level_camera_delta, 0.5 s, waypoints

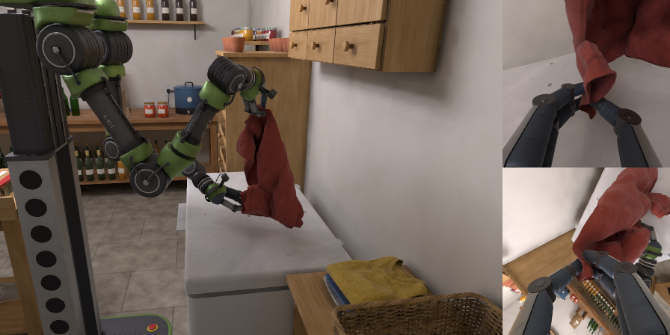R 31 192 1114, 24 73 64, -53 66 -54, 0, tips 0 -8 145, 12 4 147, -12 5 147. L -13 551 1184, 91 42 -2, -12 22 -97, 0, tips 0 6 146, 12 -6 147, -12 -5 148. Base. Camera 1484, 0 32 95, 100 -1 0

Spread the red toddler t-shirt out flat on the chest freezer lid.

R509507482500501501500t500528482i500476486m500478488 L483495499494495505501t500470481i500523487m500524487 B500500500
